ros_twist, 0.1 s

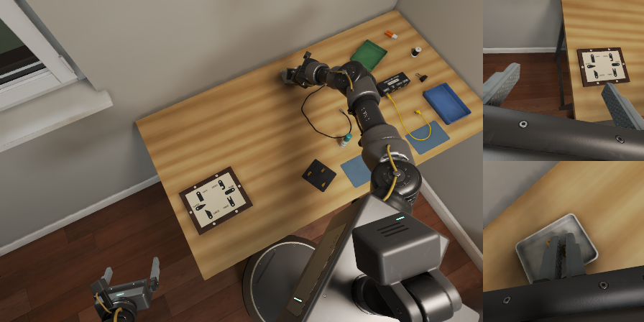R 535 -779 33, 32 -59 -74, -88 -48 0, 8. L 509 242 377, 50 -50 -71, -70 -71 0, 110. Base. Camera 260 101 1188, 20 -30 -93, -84 -55 -1

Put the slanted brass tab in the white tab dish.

right_twist: {linear: {x: 0.000, y: 0.002, z: -0.029}, angular: {x: 0.00, y: 0.00, z: 0.00}}
right_gripper: {position: 0.007}
left_twist: {linear: {x: 0.000, y: 0.000, z: 0.000}, angular: {x: 0.00, y: 0.00, z: 0.00}}
left_gripper: {position: 0.110}
cmd_vel: {linear: {x: 0.000, y: 0.000}, angular: {z: 0.00}}
